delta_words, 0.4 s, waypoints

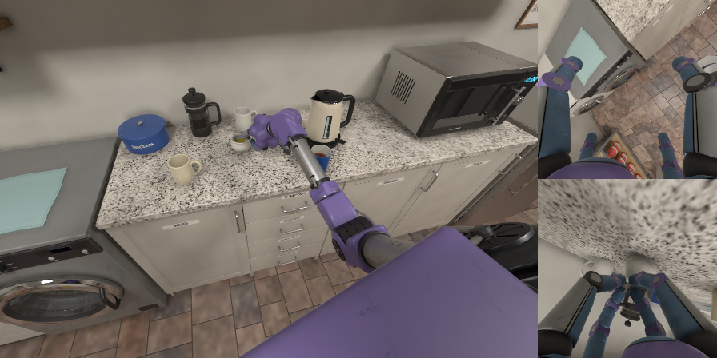R -65 578 796, -45 64 62, -89 -30 -35, 17, tips 0 -18 179, 17 0 180, 0 19 179, -18 0 179. L -568 269 123, -20 90 38, 95 7 32, 195, tips 0 110 179, 110 0 179, 0 -110 179, -110 0 179. Camera 670, 0 72 69, 100 0 0

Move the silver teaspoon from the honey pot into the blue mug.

R left 1 down 1 close 17t500508500i490500500m500491500r509500500
